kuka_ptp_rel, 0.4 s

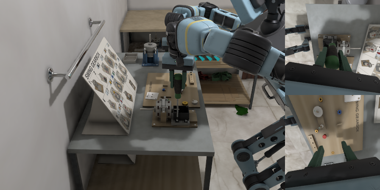R joints 135 56 -90 113 -82 96 -29, 482 -269 126, 0 0 -100, 100 -6 0, 52. L joints 158 24 -110 98 120 -82 141, 494 92 193, -1 1 -100, 96 -27 -1, 32. Torso joints 288. Base. Camera 596 1053 721, 3 -86 -51, -100 -2 -3

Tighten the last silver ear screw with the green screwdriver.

R: PTP_REL {A1 -0.06, A2 0.03, A3 -0.02, A4 0.00, A5 -0.04, A6 -0.05, A7 -0.03}
L: PTP_REL {A1 -9.36, A2 2.05, A3 11.78, A4 0.29, A5 -7.81, A6 -7.84, A7 -37.30}
L: GRIP(0.0)
